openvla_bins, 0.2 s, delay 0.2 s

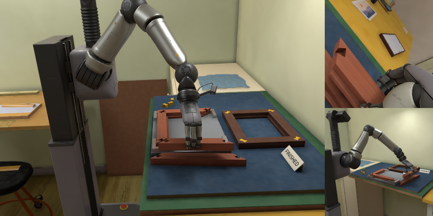R 96 96 838, 5 93 37, 3 37 -93, 29, tips 15 20 106, 17 62 105, 3 61 105, -10 69 102. Base. Camera 493, -4 -93 -37

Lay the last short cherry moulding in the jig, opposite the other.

127 126 144 129 125 128 45 128 128 128 128 128 128 128 128 128 128 128 128 128 128 128
